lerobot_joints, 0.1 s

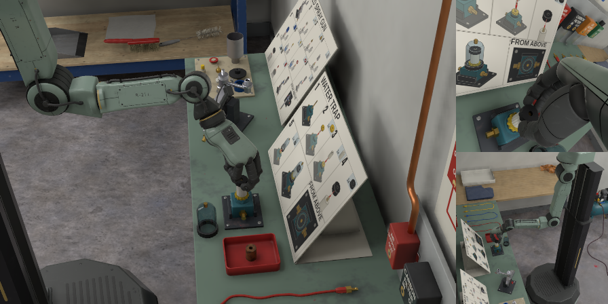R joints 13 1 95 -27 -70 48, 537 -181 121, 0 0 -100, 53 -85 0, 26, tips 20 33 148, 31 78 150, 7 78 149, -14 51 67. Torso joints 825. Camera 261 -1350 1226, 16 75 -65, 97 -23 -3
{"j1.pos": 13.3, "j2.pos": 0.6, "j3.pos": 95.3, "j4.pos": -26.6, "j5.pos": -69.7, "j6.pos": 48.2, "grip.pos": 22, "thumb_x.pos": 20.5, "thumb_y.pos": 33.0, "thumb_z.pos": 148.3, "index_x.pos": 30.6, "index_y.pos": 77.9, "index_z.pos": 149.6, "middle_x.pos": 7.4, "middle_y.pos": 77.8, "middle_z.pos": 148.7, "ring_x.pos": -13.8, "ring_y.pos": 51.2, "ring_z.pos": 67.2, "t1.pos": 824.8}

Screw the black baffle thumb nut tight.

{"j1.pos": 9.9, "j2.pos": 4.1, "j3.pos": 91.1, "j4.pos": -33.3, "j5.pos": -79.0, "j6.pos": 65.9, "grip.pos": 10, "thumb_x.pos": 21.2, "thumb_y.pos": 48.8, "thumb_z.pos": 144.2, "index_x.pos": 29.5, "index_y.pos": 71.2, "index_z.pos": 147.8, "middle_x.pos": 7.3, "middle_y.pos": 71.7, "middle_z.pos": 146.4, "ring_x.pos": -13.8, "ring_y.pos": 51.2, "ring_z.pos": 67.1, "t1.pos": 824.9}
